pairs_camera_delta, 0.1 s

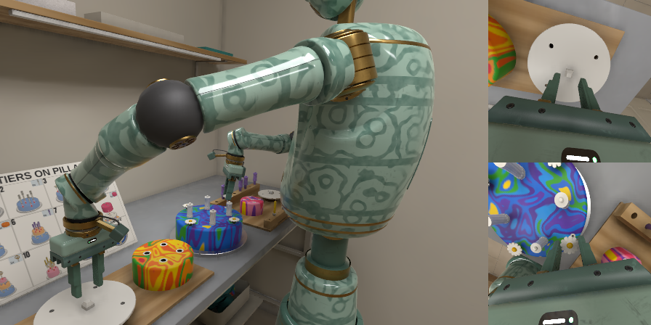R -61 119 1109, -20 97 16, -25 -21 95, 32. L -322 252 620, -6 98 21, -51 15 -85, 36. Base. Camera 1292, 6 -98 -21

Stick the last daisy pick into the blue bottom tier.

R: position x=+0 y=+2 z=+5 rotation rx=-0.2 ry=-0.1 rz=+0.7 grip=-6 | base forward=+0 left=+0 turn_left=+0.0
